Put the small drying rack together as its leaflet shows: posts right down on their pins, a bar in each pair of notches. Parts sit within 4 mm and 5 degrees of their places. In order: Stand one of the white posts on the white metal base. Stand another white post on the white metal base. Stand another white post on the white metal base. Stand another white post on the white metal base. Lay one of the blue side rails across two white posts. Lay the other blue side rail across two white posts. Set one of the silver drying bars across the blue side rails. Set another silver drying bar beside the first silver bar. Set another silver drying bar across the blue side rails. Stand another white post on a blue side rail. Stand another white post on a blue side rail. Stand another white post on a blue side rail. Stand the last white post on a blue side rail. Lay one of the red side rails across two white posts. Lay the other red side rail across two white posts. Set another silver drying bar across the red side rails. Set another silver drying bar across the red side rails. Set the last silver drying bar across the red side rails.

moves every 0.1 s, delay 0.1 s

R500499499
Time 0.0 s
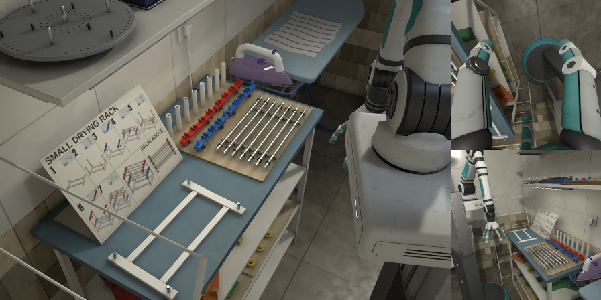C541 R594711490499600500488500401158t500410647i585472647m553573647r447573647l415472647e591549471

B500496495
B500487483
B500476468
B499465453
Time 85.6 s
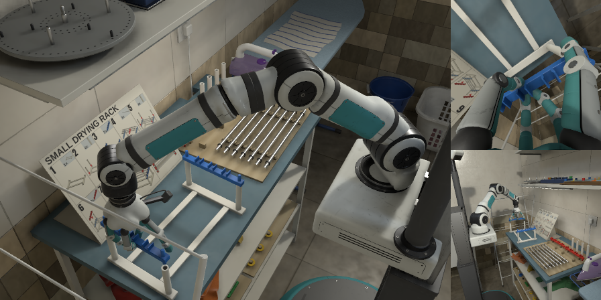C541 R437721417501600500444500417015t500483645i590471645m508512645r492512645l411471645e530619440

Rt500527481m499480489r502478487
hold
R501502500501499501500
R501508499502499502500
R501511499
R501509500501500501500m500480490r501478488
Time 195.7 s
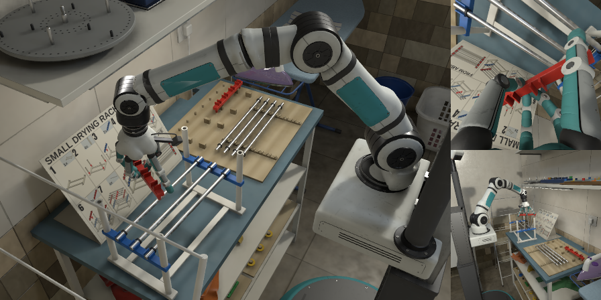C541 R439699453494599510419501441015t500484646i600468640m508513645r492514645l411471645e540606452

R500482450500486501500
R500483451500486501500
R500484454500487501500m499477488r501479489
R501487457500488500500
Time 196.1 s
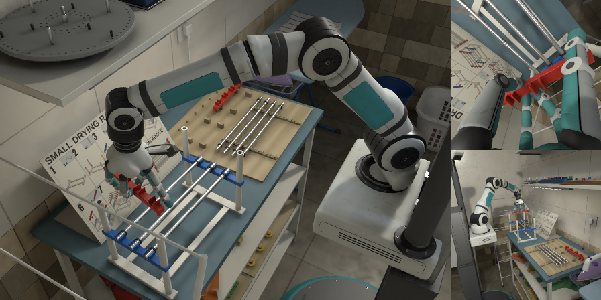C541 R438692431490599509434500425015t500484646i600468640m508513645r492513645l411471645e541607444

R501492465500490500500
R501496475500493501500
R501498488499496501500t500528480m500477488r500479489
hold
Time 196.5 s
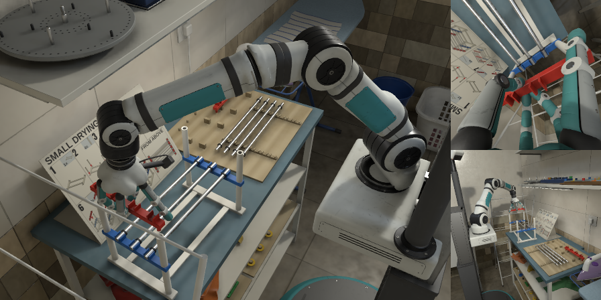C541 R437689417489599508444501417015t500484646i600468640m508513645r492513645l411471645e541608440

R502499501
hold
Rm501477489r499479490
hold
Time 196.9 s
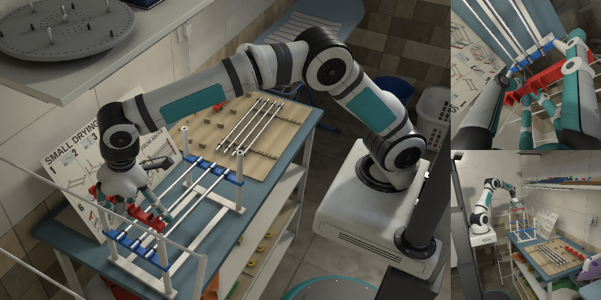C541 R437690417489599507445500417015t500484646i600468640m508513645r492513645l411471645e541608440

hold
R502498501
hold
Rm502477488r498479490
R502499501
hold
R501502501501500499500
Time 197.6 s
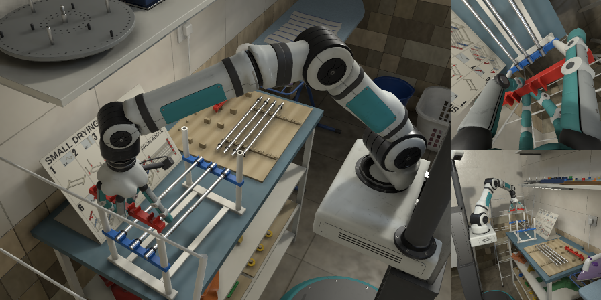C541 R437690417489599507445500417015t500484646i600468640m508513645r492513645l411471645e541607440

R501508501502501498500
R501511501501502498500t500529479m503477489r497479490
R502508500
R502506501
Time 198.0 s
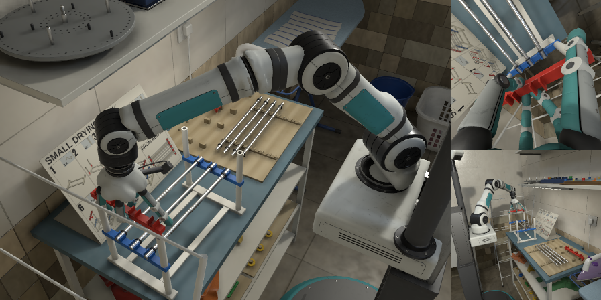C541 R437694417492599509443503418015t500484646i600468640m508513645r492513645l411471645e539610439

R502508501
R502509500m504477489r496479491
R502507500
R501504500
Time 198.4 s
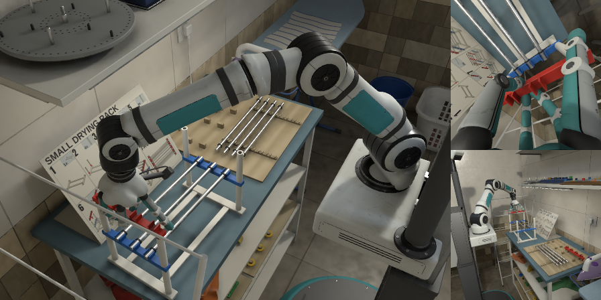C541 R437698417492599509443503418015t500484646i600468640m508513645r492513645l411471645e538610439

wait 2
R502500501t500523485m501483492r499485493
Rt500508496m500495498r500495498
Rt500499500m501500500r499500500
Rm501500500r499500500
R501499500m501500500r499500500
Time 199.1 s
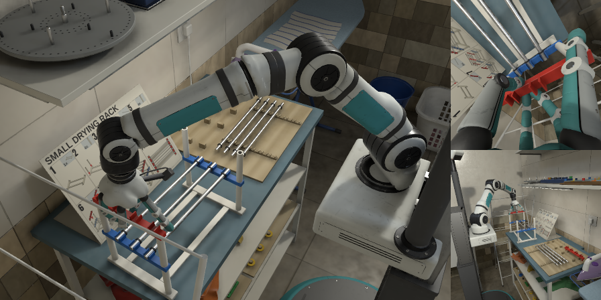C541 R437698417491599509443502418018t500482647i600468640m508514646r492514645l411471645e538610439

Rt500500499m502500500r498501500
R502499501t500498499m503502500r497502500
Rt500494499i504499497m506505500r494505500l492497496
Rt500493500i508497493m506506501r494506501l487495492
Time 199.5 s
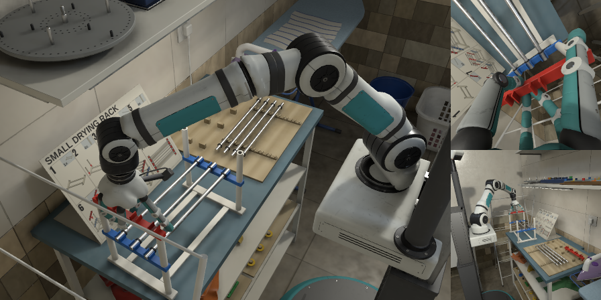C541 R437698417492599509443503418022t500480646i600468640m510515646r490516645l411471645e538610439

R502497500t500495500r496504501l484494489
R502492500t500499501i506498495m502502501l485495489
R501486500i506498496l489497492
R500482501500502501500i511497491l493498494
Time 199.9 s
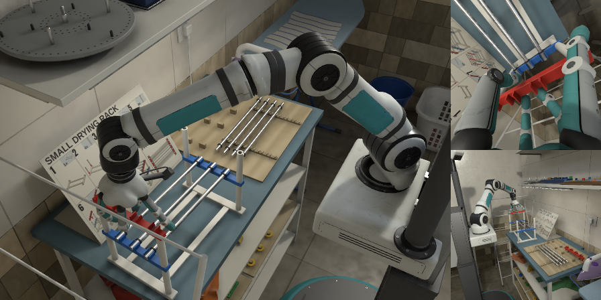C541 R437696417491599509443502418034t500475647i603466637m515520647r485520646l393465634e539610439

R499478502500504502500i509497492l496499497
R496468502499508504500
R494459504499512506500l496499496
R494456508498514507500l497499497
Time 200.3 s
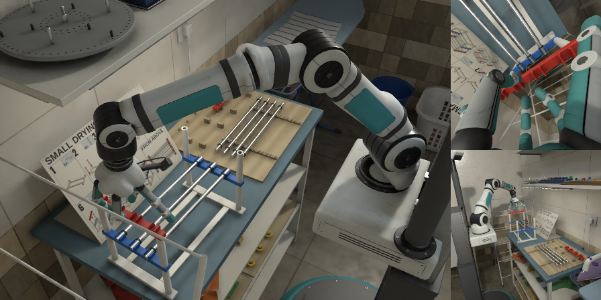C541 R435684418488599509436499423034t500475647i612463630m515520647r485520646l389464631e541607440

R496459515498516507500
R503472530498517507500
R512487543498516505500
R518498550498514503500
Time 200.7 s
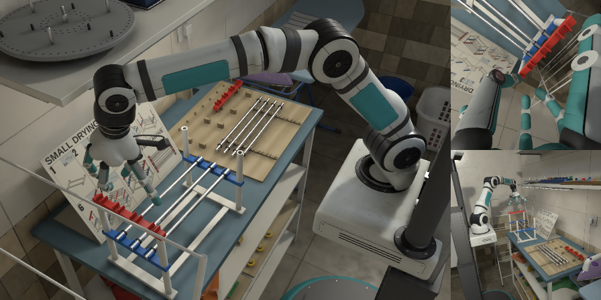C541 R434670428480597510420490441034t500475647i613463629m515520647r485520646l389464631e548601445

R520505550499512502500
R520510549500511502500
R520513548500510501500
R521515548500509500500
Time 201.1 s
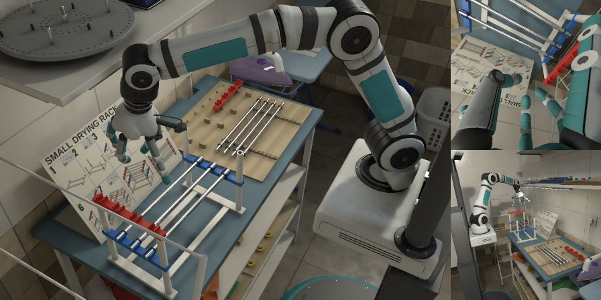C541 R442673450479597512411486457034t500475647i613463629m515520647r485520646l389464631e557595453

R521516548500509500500
R521516548500509500500
R521517548500508500500
R521517547501508500500
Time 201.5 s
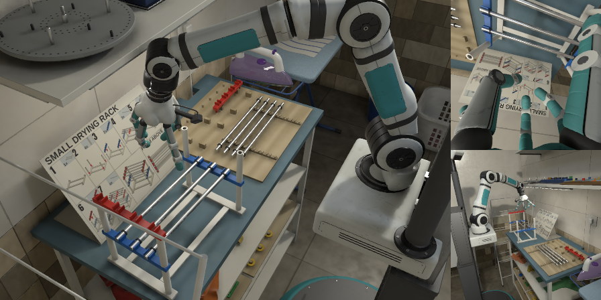C541 R451681471481597514406486469034t500475647i613463629m515520647r485520646l389464631e563593458

R521518547501508500500
R520517547500508500500
R520517548500508500500
R519518548500508499500
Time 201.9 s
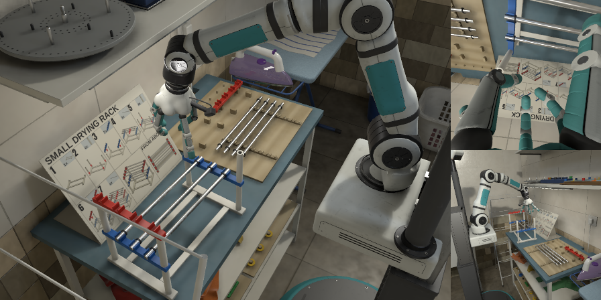C541 R460689492482597516403486481034t500475647i613463629m515520647r485520646l389464631e565592463

R519518548500508499500
R518517548500508499500
R518517548501508499500
R517518548501508499500
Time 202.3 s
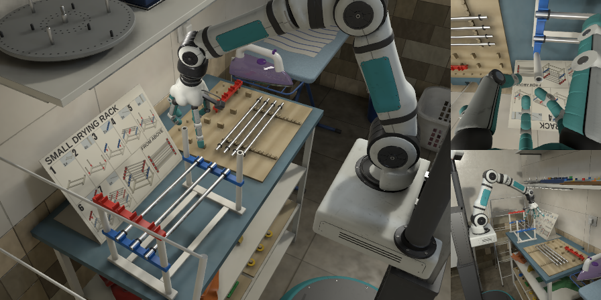C541 R468698513486597518401487493034t500475647i613463629m515520647r485520646l389464631e563594470

R517518548500508499500
R516517549500508499500
R516517549501508499500
R515518549501508499500
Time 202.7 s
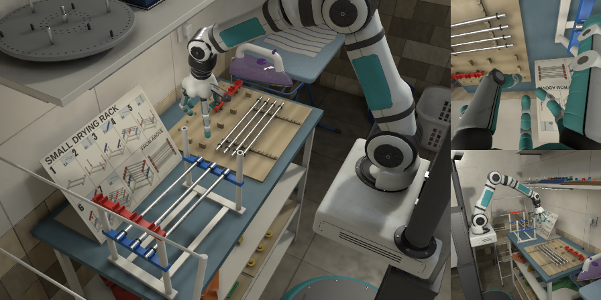C541 R474706534490598519401489505034t500475647i613463629m515520647r485520646l389464631e559598479

R515518549500508498500
R515518549500508498500
R514517549501507498500
R514517549501507498500
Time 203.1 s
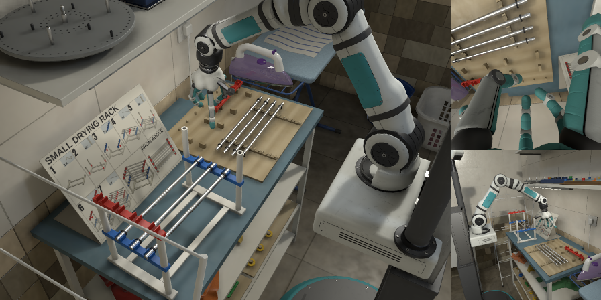C541 R481714556495598520402492517034t500475647i613463629m515520647r485520646l389464631e554605490

R514518549501508498500
R513518550501508498500
R513518549501508498500
R513518549501508498500
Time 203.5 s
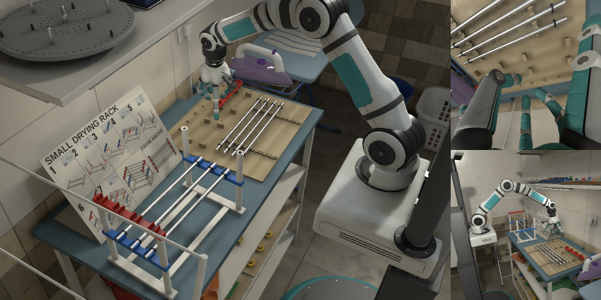C541 R486722578501598520404495528034t500475647i613463629m515520647r485520646l389464631e550616503

R512518549501508498500
R512519548501508498500
R513520548501508498500
R512519546502507498500
